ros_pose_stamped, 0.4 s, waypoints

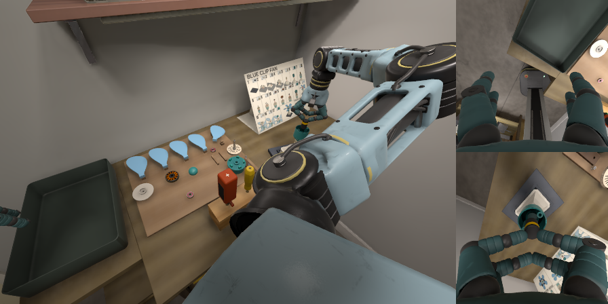R 94 -728 999, 0 -1 -100, 100 0 0, 11, tips 19 -13 109, 19 14 109, -19 6 108, -19 -5 107. L 510 46 1079, 0 0 -100, 0 -100 0, 112, tips 19 66 131, 19 -66 131, -19 -66 131, -19 66 131. Base. Head -62 45. Camera 91 -75 1401, 33 -62 -71, -88 -47 0
right_pose: {position: {x: 0.0942, y: -0.7277, z: 0.9987}, orientation: {x: 0.708, y: 0.707, z: -0.005, w: 0.003}}
right_gripper: {position: 0.0108}
right_thumb: {thumb_x: 0.0186, thumb_y: -0.0131, thumb_z: 0.1087}
right_index: {index_x: 0.0186, index_y: 0.0139, index_z: 0.1093}
right_middle: {middle_x: -0.0186, middle_y: 0.0056, middle_z: 0.1075}
right_ring: {ring_x: -0.0186, ring_y: -0.0052, ring_z: 0.1074}
left_pose: {position: {x: 0.5097, y: 0.0465, z: 1.0792}, orientation: {x: -1.000, y: 0.000, z: 0.001, w: 0.001}}
left_gripper: {position: 0.1117}
left_thumb: {thumb_x: 0.0186, thumb_y: 0.0661, thumb_z: 0.1310}
left_index: {index_x: 0.0186, index_y: -0.0661, index_z: 0.1310}
left_middle: {middle_x: -0.0186, middle_y: -0.0661, middle_z: 0.1310}
left_ring: {ring_x: -0.0186, ring_y: 0.0661, ring_z: 0.1310}
base: {forward: 0.0000, left: 0.0000, turn_left: 0.000}
head: {pan: -1.081, tilt: 0.784}

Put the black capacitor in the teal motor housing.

right_pose: {position: {x: 0.0941, y: -0.7286, z: 0.9926}, orientation: {x: 0.708, y: 0.706, z: -0.001, w: 0.017}}
right_gripper: {position: 0.0000}
right_thumb: {thumb_x: 0.0186, thumb_y: -0.0061, thumb_z: 0.1037}
right_index: {index_x: 0.0186, index_y: 0.0020, index_z: 0.1003}
right_middle: {middle_x: -0.0186, middle_y: -0.0022, middle_z: 0.1016}
right_ring: {ring_x: -0.0186, ring_y: 0.0026, ring_z: 0.1015}
left_pose: {position: {x: 0.5093, y: 0.0464, z: 1.0795}, orientation: {x: -1.000, y: 0.000, z: 0.001, w: 0.001}}
base: {forward: 0.0000, left: 0.0001, turn_left: 0.000}
